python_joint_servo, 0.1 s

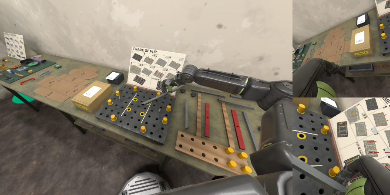R joints 89 56 -94 102 69 -54 35, 547 -226 954, 0 0 -100, 95 32 0, 10, tips 15 35 124, 24 59 126, 6 61 125, -10 43 56, -22 42 51. L joints 74 107 -34 120 104 -87 20, 303 431 1178, 0 0 -100, -100 0 0, 96, tips 15 12 123, 21 -106 124, 4 -106 125, -13 -107 122, -28 -104 102. Torso joints 417. Base. Head -10 45. Camera 102 -14 1388, 70 -12 -71, -18 -98 0
right.servo_j([1.560, 0.976, -1.637, 1.777, 1.202, -0.938, 0.603])
right.gripper.move(0.010)
right.move_thumb(0.015, 0.035, 0.124)
right.move_index(0.024, 0.059, 0.126)
right.move_middle(0.006, 0.061, 0.125)
right.move_ring(-0.010, 0.043, 0.056)
right.move_little(-0.022, 0.042, 0.051)
left.servo_j([1.288, 1.872, -0.590, 2.098, 1.813, -1.513, 0.345])
left.gripper.move(0.096)
left.move_thumb(0.015, 0.012, 0.123)
left.move_index(0.021, -0.106, 0.124)
left.move_middle(0.004, -0.106, 0.125)
left.move_ring(-0.013, -0.107, 0.122)
left.move_little(-0.028, -0.104, 0.102)
torso.move(0.417)
base.move(0.000, 0.000, 0.000)
head.move(-0.176, 0.784)

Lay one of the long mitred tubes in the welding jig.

right.servo_j([1.578, 0.855, -1.659, 1.737, 1.074, -1.033, 0.887])
right.gripper.move(0.000)
right.move_thumb(0.018, 0.052, 0.118)
right.move_index(0.022, 0.048, 0.122)
right.move_middle(0.006, 0.055, 0.122)
left.servo_j([1.288, 1.873, -0.591, 2.098, 1.814, -1.513, 0.344])
head.move(-0.175, 0.784)
